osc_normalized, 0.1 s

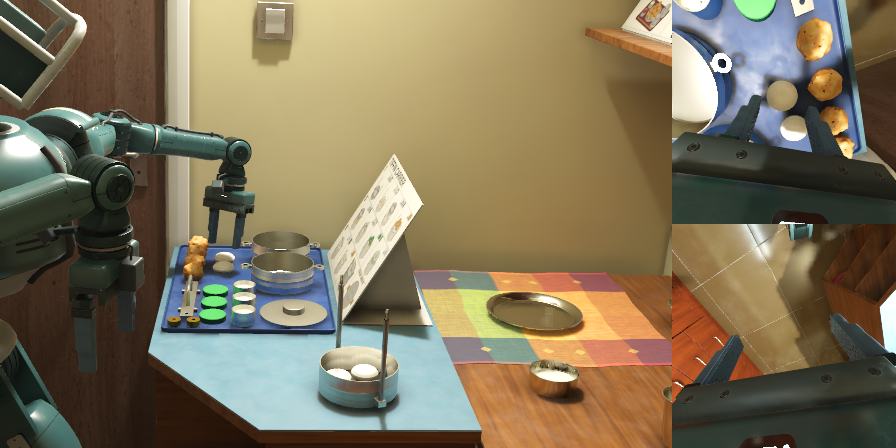R 332 -259 275, 1 1 -100, 0 100 1, 110. L 202 697 80, -6 -17 -98, -95 31 0, 56. Base. Camera 786 -1288 797, -15 94 -31, 98 18 5

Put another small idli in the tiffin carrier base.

[0.000, 0.000, 0.000, 0.000, 0.000, 0.000, -1.00, -0.001, 0.000, -0.007, 0.000, 0.000, 0.000, -0.02, 0.000, 0.000, 0.000]
